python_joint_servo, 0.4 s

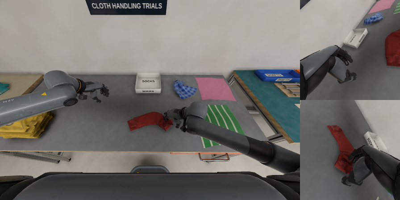R joints 9 64 -45 137 36 -59 21, 397 -136 880, -8 -8 -99, 70 70 -12, 61, tips 17 8 123, 27 85 124, 6 85 125, -16 85 121. L joints 8 97 -23 134 67 -39 29, 494 275 1009, 1 0 -100, -89 45 -1, 36, tips 17 -21 123, 26 -73 125, 6 -73 125, -15 -73 121. Torso joints 708. Base. Head 0 52. Camera 125 0 1456, 62 0 -79, 0 -100 0
right.servo_j([0.149, 1.112, -0.793, 2.391, 0.629, -1.026, 0.369])
right.gripper.move(0.061)
right.move_thumb(0.017, 0.008, 0.123)
right.move_index(0.027, 0.085, 0.124)
right.move_middle(0.006, 0.085, 0.125)
right.move_ring(-0.016, 0.085, 0.121)
left.servo_j([0.147, 1.696, -0.406, 2.337, 1.166, -0.689, 0.499])
left.gripper.move(0.036)
left.move_thumb(0.017, -0.021, 0.123)
left.move_index(0.026, -0.073, 0.125)
left.move_middle(0.006, -0.073, 0.125)
left.move_ring(-0.015, -0.073, 0.121)
torso.move(0.708)
base.move(0.000, 0.000, 0.000)
head.move(-0.002, 0.908)

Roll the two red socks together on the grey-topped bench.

right.servo_j([0.113, 1.130, -0.779, 2.402, 0.609, -0.983, 0.368])
right.move_ring(-0.016, 0.086, 0.121)
left.servo_j([0.145, 1.699, -0.404, 2.340, 1.163, -0.688, 0.503])
left.move_ring(-0.015, -0.074, 0.121)
head.move(0.000, 0.908)
